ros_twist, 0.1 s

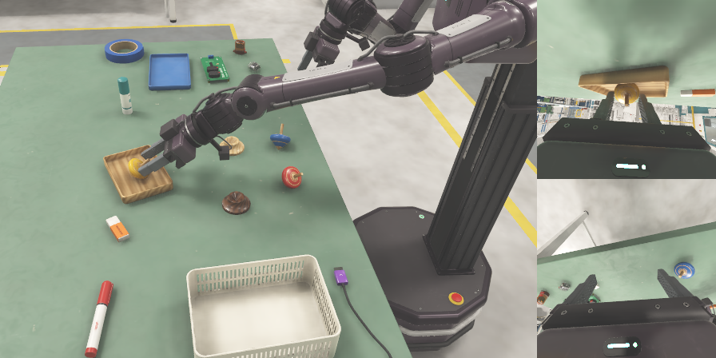R 459 -14 94, 37 0 -93, 0 100 0, 110. L 833 259 42, 80 0 -60, 0 100 0, 44. Camera 664 1108 727, -9 -75 -65, -100 7 5

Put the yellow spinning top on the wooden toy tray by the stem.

right_twist: {linear: {x: 0.000, y: 0.000, z: 0.000}, angular: {x: 0.00, y: 0.00, z: 0.00}}
right_gripper: {position: 0.110}
left_twist: {linear: {x: -0.007, y: 0.001, z: 0.004}, angular: {x: 0.00, y: 0.00, z: 0.00}}
left_gripper: {position: 0.044}
